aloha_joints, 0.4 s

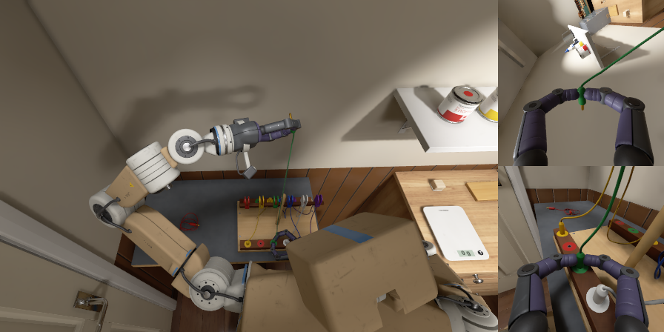R joints 50 16 -109 111 19 -26 133, 253 142 55, 25 93 -28, 97 -26 1, 5, tips 0 -12 129, 0 10 130. L joints 126 62 -53 118 -48 24 103, 315 138 615, 44 -89 -9, 41 29 -86, 4, tips 0 12 128, 0 -9 129. Torso joints 506. Base. Camera -75 182 1012, 57 9 -82, 15 -99 0
[2.208, 1.081, -0.927, 2.057, -0.837, 0.413, 1.798, 0.03, 0.000, 0.012, 0.128, 0.000, -0.009, 0.129, 0.867, 0.286, -1.910, 1.945, 0.325, -0.454, 2.319, 0.04, 0.000, -0.012, 0.129, 0.000, 0.010, 0.130, 0.506, 0.000, 0.000, 0.000]

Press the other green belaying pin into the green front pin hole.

[2.093, 1.014, -1.012, 1.826, -0.812, 0.445, 1.521, 0.00, 0.000, -0.004, 0.117, 0.000, 0.017, 0.109, 0.873, 0.298, -1.908, 1.969, 0.322, -0.463, 2.318, 0.24, 0.000, -0.023, 0.130, 0.000, 0.024, 0.131, 0.506, 0.000, 0.000, 0.000]
